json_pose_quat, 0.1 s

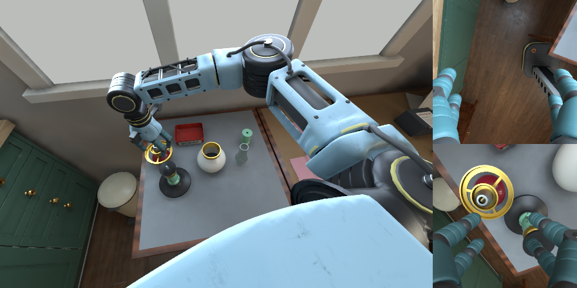R 476 4 167, 1 0 -100, -73 -69 -1, 56, tips 19 -36 131, 19 36 131, -19 35 131, -19 -36 131. L 299 458 461, 0 0 -100, 0 -100 0, 112, tips 19 66 131, 19 -66 131, -19 -66 131, -19 66 131. Base. Head -28 56. Camera 116 -32 630, 49 -27 -83, -47 -88 0
{"right": {"position": [0.476, 0.004, 0.167], "rotation": [0.002, -0.918, 0.396, -0.004], "gripper": 0.056, "thumb": [0.019, -0.036, 0.131], "index": [0.019, 0.036, 0.131], "middle": [-0.019, 0.035, 0.131], "ring": [-0.019, -0.036, 0.131]}, "left": {"position": [0.299, 0.458, 0.461], "rotation": [0.001, 1.000, 0.000, -0.001], "gripper": 0.112, "thumb": [0.019, 0.066, 0.131], "index": [0.019, -0.066, 0.131], "middle": [-0.019, -0.066, 0.131], "ring": [-0.019, 0.066, 0.131]}, "base": [0.000, 0.000, 0.000], "head": [-0.494, 0.977]}

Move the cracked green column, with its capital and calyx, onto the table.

{"right": {"position": [0.418, -0.001, 0.174], "rotation": [-0.002, -0.941, 0.339, 0.001], "index": [0.019, 0.037, 0.131], "middle": [-0.019, 0.036, 0.131]}, "left": {"rotation": [0.001, 1.000, 0.000, 0.000]}, "head": [-0.491, 0.977]}
